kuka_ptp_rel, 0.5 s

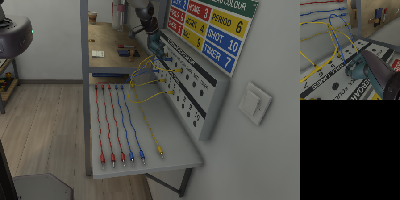R joints 9 55 27 83 -33 15 -87, 698 97 277, 68 -35 -65, -6 85 -52, 0, tips 18 38 124, 16 53 126, 6 44 64, -10 40 57, -21 40 52. Torso joints 941. Base. Camera 350 -808 607, 28 81 -51, 96 -25 13

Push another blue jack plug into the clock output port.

PTP_REL {A1 -0.67, A2 -3.72, A3 -1.81, A4 5.89, A5 0.04, A6 -3.04, A7 2.29}
GRIP(5.3)
SET_thumb({thumb_x -1.8, thumb_y -24.6, thumb_z 5.5})
SET_index({index_x -4.6, index_y 28.8, index_z 7.0})
SET_middle({middle_x 0.0, middle_y -1.9, middle_z 8.0})
SET_ring({ring_x 0.5, ring_y 1.7, ring_z 6.0})
SET_little({little_x 0.0, little_y -0.7, little_z 5.9})
SET_base({forward 0.7, left 0.0, turn_left -0.07})
